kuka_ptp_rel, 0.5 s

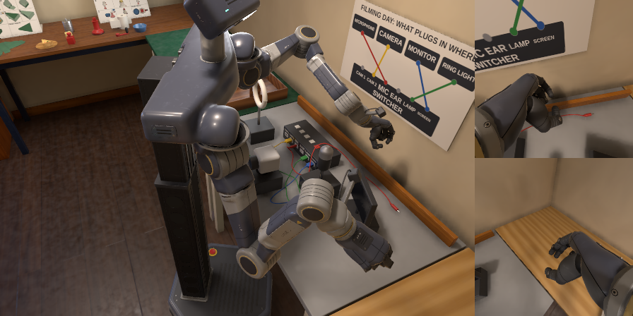R joints 43 32 -10 123 25 -111 30, 443 -328 318, 24 35 -90, 82 -57 0, 29, tips 15 25 124, 23 69 126, 6 69 125, -10 40 66, -21 39 60. L joints 43 91 -110 97 38 -59 127, 601 185 224, 32 -32 -89, -76 -65 -4, 10, tips 17 -29 106, 17 -65 108, 7 -44 74, -10 -40 66, -21 -39 59. Torso joints 687. Base. Camera 198 -805 1011, -10 74 -67, 99 12 -1

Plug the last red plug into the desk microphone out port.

R: PTP_REL {A1 0.14, A2 -0.06, A3 0.13, A4 0.37, A5 0.19, A6 -0.25, A7 -0.02}
L: PTP_REL {A1 0.23, A2 0.10, A3 0.04, A4 0.48, A5 -0.16, A6 -0.18, A7 0.21}
L: GRIP(10.7)
SET_base({forward 21.7, left 27.1, turn_left -7.13})
